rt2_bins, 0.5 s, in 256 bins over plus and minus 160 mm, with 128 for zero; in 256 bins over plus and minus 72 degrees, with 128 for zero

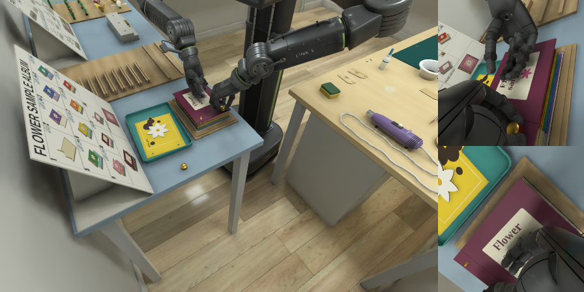R 450 164 886, 23 95 -22, -5 -21 -98, 18, tips 13 24 104, 20 55 105, 5 54 105, -8 34 56, -18 33 50. L 425 243 859, -1 2 -100, -60 80 2, 9, tips 13 -28 104, 20 -48 105, 5 -52 105, -8 -34 51, -17 -33 47. Base. Camera 845 656 1368, -45 -46 -77, -72 69 1

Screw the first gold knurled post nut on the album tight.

0 128 128 128 128 128 128 186 128 128 128 128 128 128 128 128 128 128 128 128 128 128 128 128 128 128 128 127 26 255 127 128 128 128 128 128 128 128 128 127 128 126 128 128 127 128 128 128
